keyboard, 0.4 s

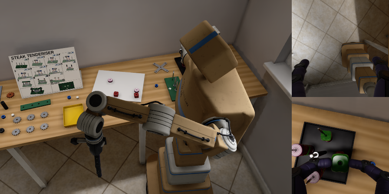R 433 1200 1445, -14 94 32, 92 0 40, 29, tips 0 -24 130, 0 22 130. L -169 899 433, 0 100 0, -8 0 100, 126, tips 0 75 146, 0 -74 147. Base. Camera 1336, 1 77 64, 100 -1 0

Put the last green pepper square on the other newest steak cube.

R> f14 x15
